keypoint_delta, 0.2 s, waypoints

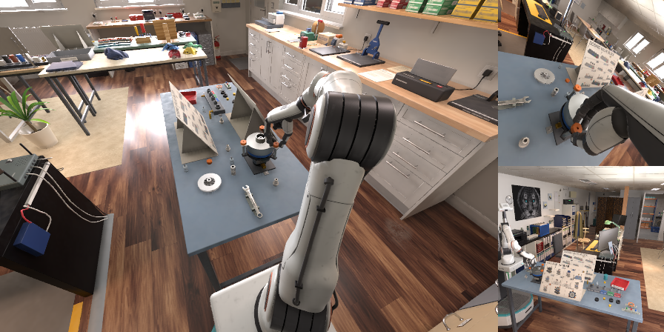R 121 518 666, 2 100 2, -88 1 47, 16, tips 21 47 177, 34 85 178, 9 83 177, -14 61 79, -31 59 72. Base. Head -22 45. Camera 689, 0 71 71, 100 0 0

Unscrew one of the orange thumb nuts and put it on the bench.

R500494500486499504511499491t503522493i498490497m499494497r500500500l501500501 B500500500
